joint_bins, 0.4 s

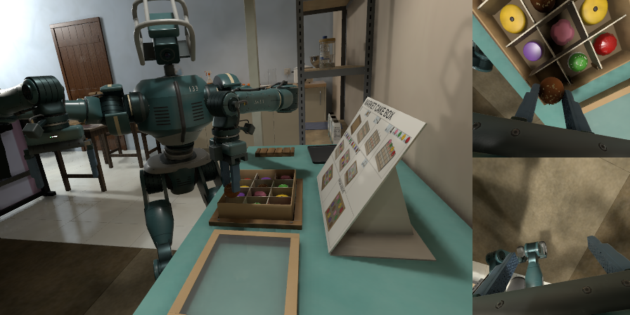R joints 120 71 -107 112 -77 96 -139, 397 -338 163, 0 0 -100, -1 -100 0, 110. L joints 89 17 -85 81 89 -94 164, 505 42 93, 0 -1 -100, 98 18 0, 36. Torso joints 264. Base. Camera 1153 -169 373, -90 32 -29, 36 93 -9

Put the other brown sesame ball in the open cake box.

128 128 128 128 128 128 128 255 117 130 123 132 119 137 129 81 128 128 128 128
